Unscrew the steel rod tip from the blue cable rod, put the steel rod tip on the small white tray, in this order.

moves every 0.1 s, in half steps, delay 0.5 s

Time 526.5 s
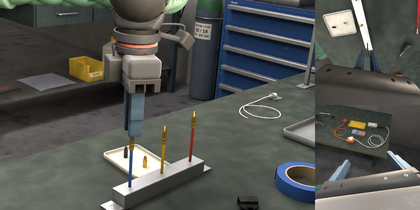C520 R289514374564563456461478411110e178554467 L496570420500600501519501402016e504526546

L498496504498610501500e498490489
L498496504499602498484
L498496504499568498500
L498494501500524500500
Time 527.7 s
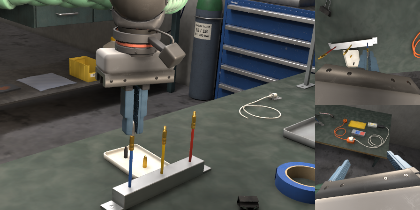C520 R289514374564563456461478411110e178554466 L496570420500600500414500449007e504527547

L498496501499390498500
L498496501499388498500
L498496501500388500500
L498496501500388500500
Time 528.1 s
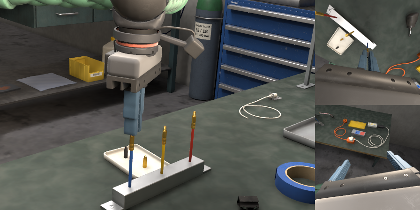C520 R289514374564563456461478411110e178554466 L496570420500600500479500402007e504527546

L498496501499390498500
L498496501499390498500
L498496501498388501500
L498496501498386501500e498490489
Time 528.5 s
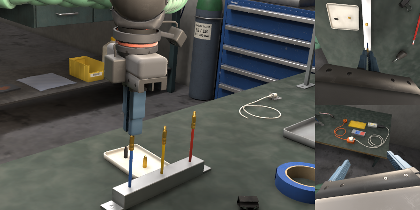C520 R289514374564563456461478411110e178554466 L496570420500600500558500419007e504526546

L498496501500390500500
L498496501499388498500
L498496501499390498500
L498496501498388501500
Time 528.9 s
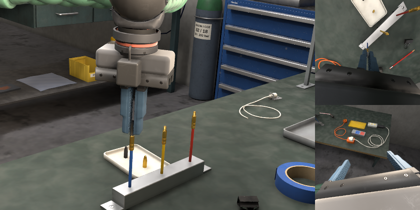C520 R289514374564563456461478411110e178554466 L496570420500600501599500488007e504526546

L498496501498388501500
L498496501499388498500
L499496503499388498500
L498496501500388500500
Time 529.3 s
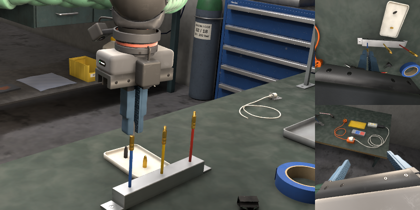C520 R289514374564563456461478411110e178554466 L496570420500600500576500565007e504526546

L499496503500388500500e499486487
L499496503499390498500
L499496503499388498500
L499496503500398500500
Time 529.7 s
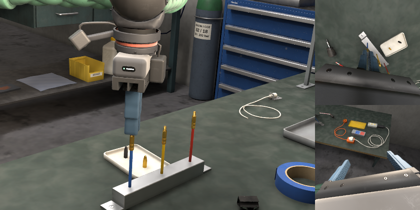C520 R289514374564563456461478411110e178554466 L496570420500600500503500600007e504526546

L498496501500436500500
hold
hold
L499496503
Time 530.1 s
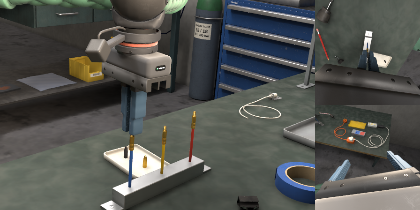C520 R289514374564563456461478411110e178554467 L496570420500600500427500569007e504527546

L499496503499500498510
L499496503499496498509
L499496503500502500500
L499496503500542500500
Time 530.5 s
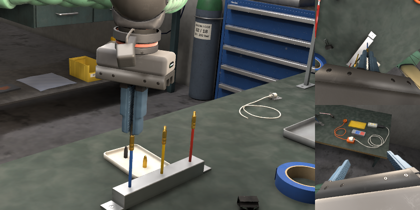C520 R289514374564563456461478411110e178554466 L496570420500600500406500535007e504526546

L498494504500586500500
L498494504500608500500
L497496502500612500500
L497496502498610501500
L498496504498610501500
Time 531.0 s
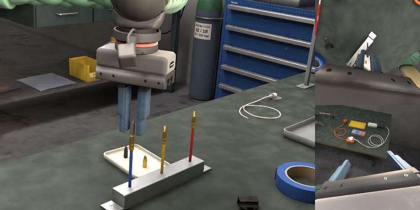C520 R289514374564563456461478411110e178554467 L496570420500600500406500535016e504526546

L499496505500610500500e499488487
L498496504500612500500
L497498502500610500500
L498494501499612498500
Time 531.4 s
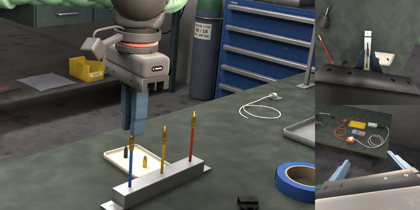C520 R289514374564563456461478411110e178554467 L496570420500600500453500588016e504526546

L499494503500610500500
L498496504500608500500
L498496504500610500500
L498496504500612500500
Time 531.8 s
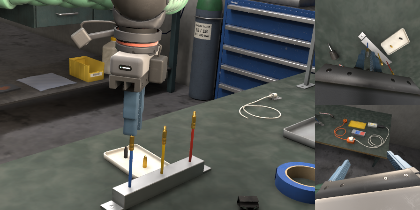C520 R289514374564563456461478411110e178554467 L496570420499600500534500594016e504527547

L499494503500612500500
L499496503500610500500
L498496504500612500500e499488487
L498496504499610498500
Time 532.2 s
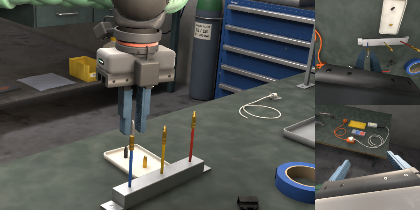C520 R289514374564563456461478411110e178554467 L496570420500600500592500539016e504526546

L498498504500612500500
L499494503500610500500
L499494503500610500500
L498496504500610500500
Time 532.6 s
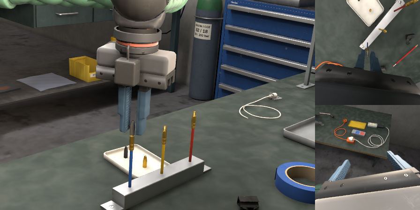C520 R289514374564563456461478411110e178554467 L496570420500600500590501457016e504526546

L498496504500610500500
L499496503498610501500
L498494501498612501500
L498496504499610498500
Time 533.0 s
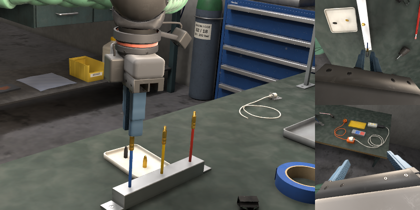C520 R289514374564563456461478411110e178554467 L496570420500600501529501404016e504526546

L498496504499610498500
L498496504500604500484
L499494503500568500500
L499496503500522500500
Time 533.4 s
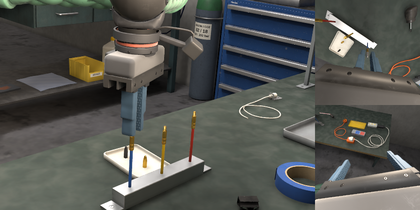C520 R289514374564563456461478411110e178554467 L496570420500600500449500414016e504526546

L498496504500462500500e499488487
L499496503500414500500
L499496503500394500500
L499496503500388500500
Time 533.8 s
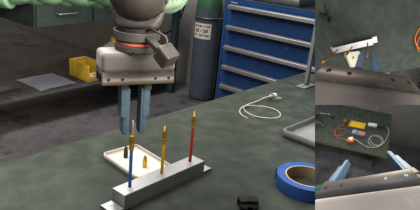C520 R289514374564563456461478411110e178554467 L496570420500600500402500478016e504526547

L498496504500390500500
L498496504500390500500
L497496502500388500500
L497496502500390500500
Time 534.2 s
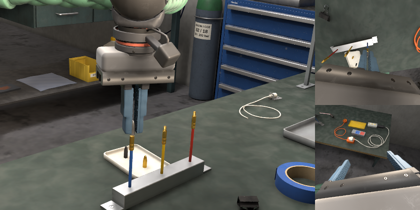C520 R289514374564563456461478411110e178554467 L496569420500600500409500459007e504527546

L498496501500388500500
L499496503500388500500
L499496503500390500500e499488487
L498496501500390500500
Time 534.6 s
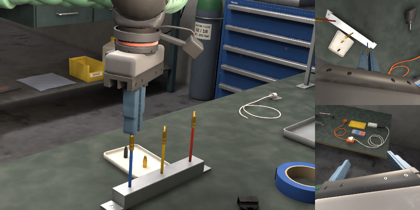C520 R289514374564563456461478411110e178554467 L496569420500600500469500405007e504526547

L498496501500388500500
L498496501499388498500
L498496501499390498500
L498496501500390500500
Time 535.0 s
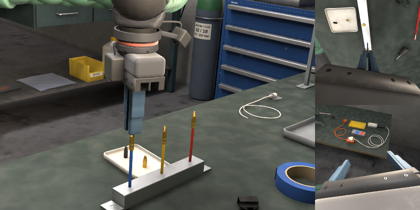C520 R289514374564563456461478411110e178554467 L496569420500600500550500413007e504526546

L498496501498390501500
L498496501499392498500
L498496501499390498500
L498496501498390501500
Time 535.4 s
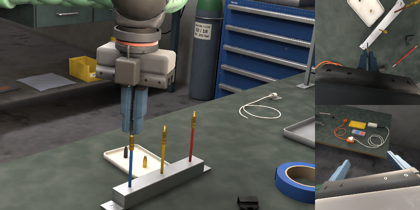C520 R289514374564563456461478411110e178554467 L496569420500600501598500479007e504526546

L498496501498390501500e500492488
L499496503500388500500
L498496501499388498500
L498496501499388498500
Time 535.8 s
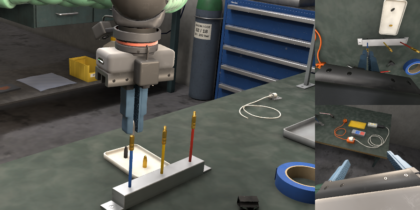C520 R289514374564563456461478411110e178554467 L496569420500600501581500558007e504526546

L498496501500392500500
L499496503500390500500
L499496503499390498500
L499496503499396498500
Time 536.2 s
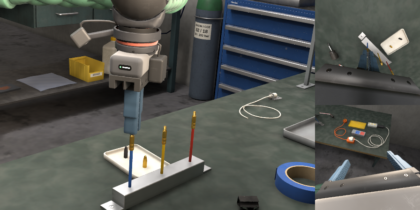C520 R289514374564563456461478411110e178554467 L496569420499600500513500599007e504526546

L499496503500438500500
L499496503500478500500
hold
hold
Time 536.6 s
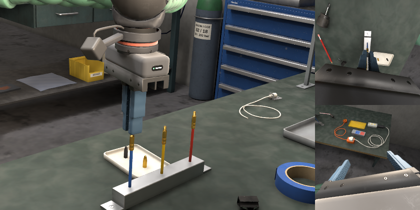C520 R289514374564563456461478411110e178554467 L496569420500600500435499576007e504526546

L499496503500496500510
L499496503500502500509
L499496503499542498500
L497496502499586498500
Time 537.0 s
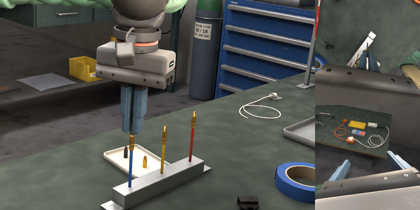C520 R289514374564563456461478411110e178554467 L496569420500600500407500536007e504526546

L497496502500606500500
L498496504500610500500
L498496504500612500500e499490487
L498496504500612500500
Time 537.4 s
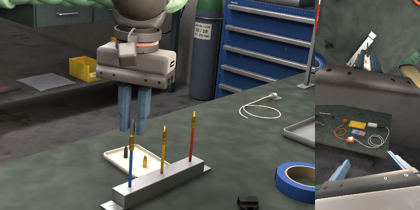C520 R289514374564563456461478411110e178554467 L496569420500600500406500535017e504526546

L499496503500612500500
L499494503500612500500
L498496504500610500500
L498496504500612500500
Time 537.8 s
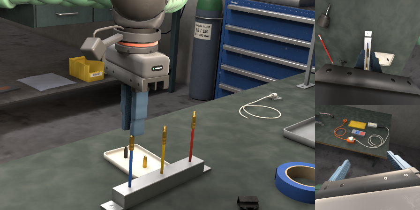C520 R289514374564563456461478411110e178554467 L496570420500600500452500588016e504526547

L498494504500610500500
L498496504500612500500
L499496503500610500500
L499496503500608500500
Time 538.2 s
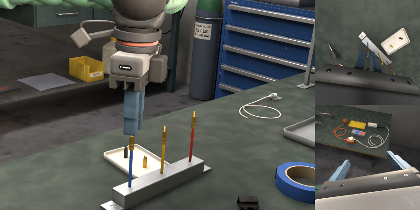C520 R289514374564563456461478411110e178554467 L496569420500600500533500594016e504527547

L497496502500610500500
L497496502500610500500
L498494504500610500500e499488487
L498496504500610500500
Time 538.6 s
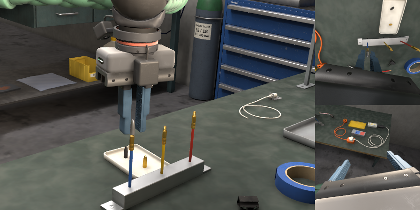C520 R289514374564563456461478411110e178554467 L496569420500600500593500537016e504527547

L498498504500610500500
L499494503499610498500
L499496503499608498500
L499496503500610500500
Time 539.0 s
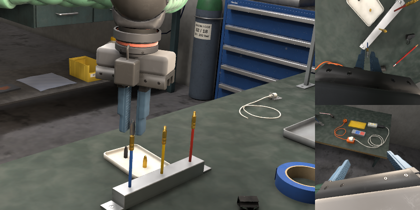C520 R289514374564563456461478411110e178554467 L496570420500600500590501457016e504526546

L498494504500612500500
L498496504500612500500
L499496503500612500500
L499496503500610500500
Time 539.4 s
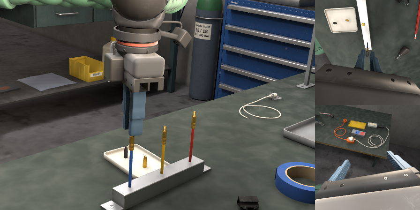C520 R289514374564563456461478411110e178554467 L496570420500600500529500404016e504526546

L498496504500610500500
L497496502500604500484
L497494502498568501500
L499494503498524501500
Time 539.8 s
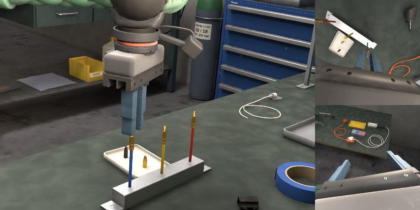C520 R289514374564563456461478411110e178554467 L496570420500600500449500414016e504526546

L498494504500462500500
L498494504500414500500e499486487
L498494504500392500500
L498494504500388500500
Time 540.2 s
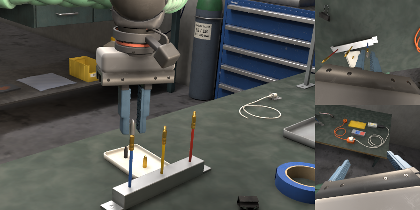C520 R289514374564563456461478411110e178554467 L496570420500600500403500477015e504526546

L498494504500388500500
L498494504500388500500
L498494504500390500500
L497494502500392500500
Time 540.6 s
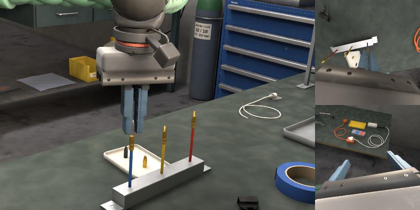C520 R289514374564563456461478411110e178554467 L496570420500600500409500459007e504527547

L497494502500388500500
L497494502500390500500
L497494502500392500500e498484485
L498494501500388500500
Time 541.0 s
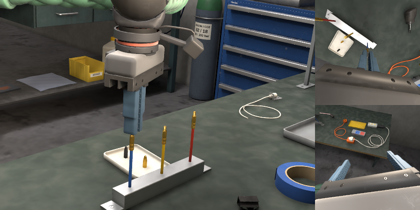C520 R289514374564563456461478411110e178554467 L496570420500600500470500405007e504527547

L498494501500390500500
L498494501498390501500
L498494501498392501500
L498494501500388500500
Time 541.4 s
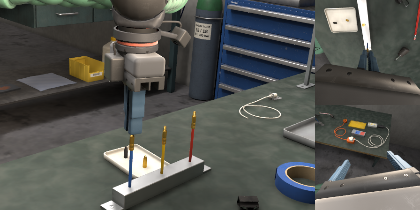C520 R289514374564563456461478411110e178554467 L496569420500600500549500413007e504526547

L498494501499388498500
L498494501499390498500
L500494500498388501500
L500494500498388501500e499488487
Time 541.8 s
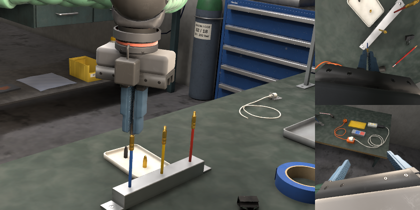C520 R289514374564563456461478411110e178554467 L496569420500600501597500478007e504526546

L500494500499390498500
L500494500499390498500
L500494500499390498500
L501494502499390498500
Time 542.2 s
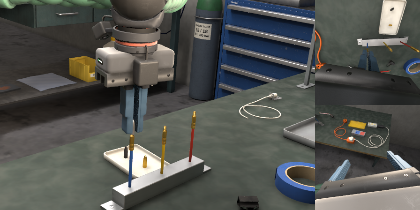C520 R289514374564563456461478411110e178554467 L496569420500600501582500557007e504526546

L501494502499390498500
L499494503499388498500
L499494503499390498500
L499494503500396500500
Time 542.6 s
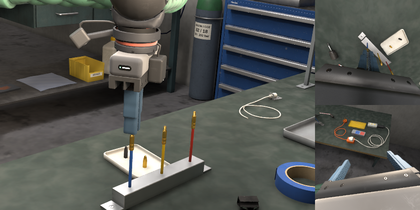C520 R289514374564563456461478411110e178554467 L496569420500600501512500599007e504526546

L499494503500434500500
L499494503499478498500
hold
hold
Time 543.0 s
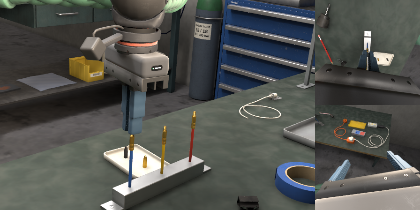C520 R289514374564563456461478411110e178554467 L496569420500600500435500576007e504526546

L499494503500496500510
L499494503500500500509
L499496503499542498500e499490487
L498496504499586498500
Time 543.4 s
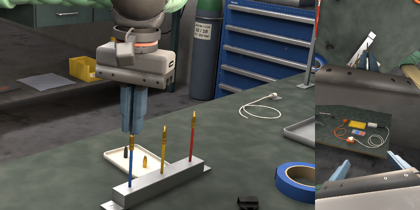C520 R289514374564563456461478411110e178554467 L496569420500600500407500536007e504526546

L498498504500606500500
L499494503500610500500
L499496503500612500500
L498496504500610500500
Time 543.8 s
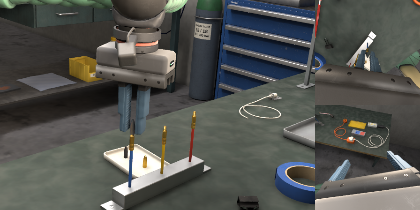C520 R289514374564563456461478411110e178554467 L496569420500600500406500535017e504526546

L498496504500608500500
L498496504500612500500
L497494502500612500500
L497494502500612500500
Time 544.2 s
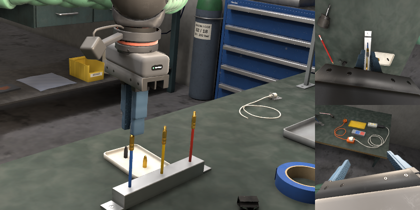C520 R289514374564563456461478411110e178554467 L496569420500600500454500589016e504527547

L499496503500612500500
L499496503500610500500
L498496504500610500500e499488487
L498496504500612500500
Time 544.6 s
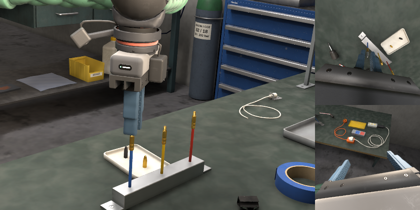C520 R289514374564563456461478411110e178554467 L496569420500600500533500594016e504527547

L498498504500612500500
L499494503500610500500
L498496504500608500500
L498496504499610498500
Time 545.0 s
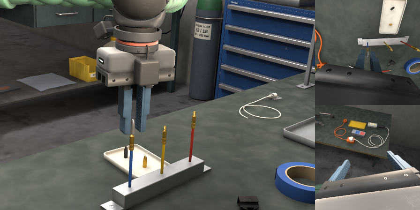C520 R289514374564563456461478411110e178554467 L496569420500600500592500538016e504526546

L498496504499610498500
L499494503500612500500
L499494503500612500500
L499496503500612500500
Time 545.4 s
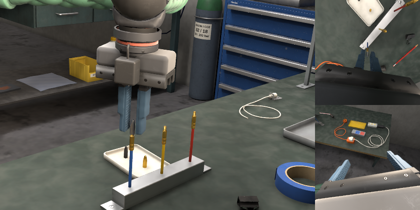C520 R289514374564563456461478411110e178554467 L496569420500600500590501457016e504526546

L498496504500612500500
L497496502500612500500
L497496502500610500500e500490488
L499496503500608500500
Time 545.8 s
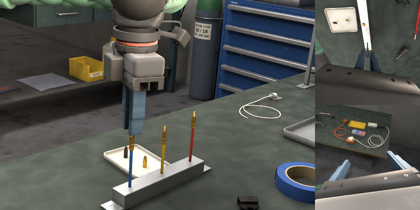C520 R289514374564563456461478411110e178554467 L496569420500600500530500405016e504526546

L498498504500618500500
L498494504498608501484
L499494503498568501500
L499496503500522500500
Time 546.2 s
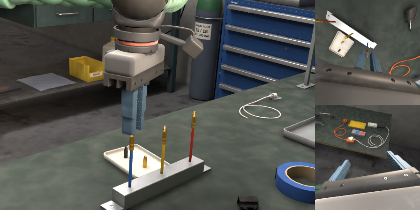C520 R289514374564563456461478411110e178554467 L496569420500600500448500414016e504526546

L499496503499462498500
L499496503499414498500
L499496503500392500500
L499496503500388500500
